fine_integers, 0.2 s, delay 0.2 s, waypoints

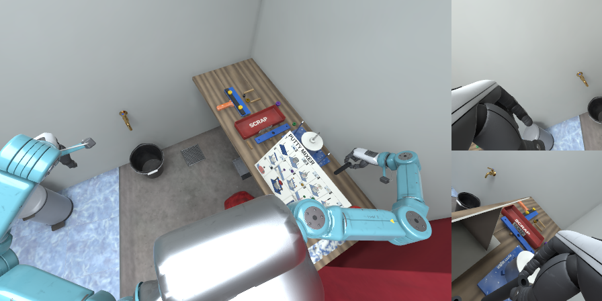R 114 -711 272, 4 1 -100, 98 17 4, 6, tips 15 31 124, 16 59 126, 7 44 64. L 459 263 555, 3 1 -100, -94 -34 -3, 14, tips 15 -26 124, 15 -67 125, 7 -43 74. Base. Camera 62 31 1107, 38 -27 -88, -46 -88 8
11406,-71137,27236,20044,23907,508,559,1530,3091,12446,1602,5866,12588,661,4435,6376,45893,26322,55470,-25496,17856,-279,1372,1529,-2641,12415,1524,-6685,12497,659,-4341,7416,0,0,0

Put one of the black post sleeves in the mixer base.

15413,-73197,28336,21806,22212,367,0,1726,4729,11901,1865,4181,11975,654,4432,6359,45914,26308,55428,-25564,17734,-275,1420,1494,-2625,12419,1509,-6665,12490,655,-4351,7437,7,2,2
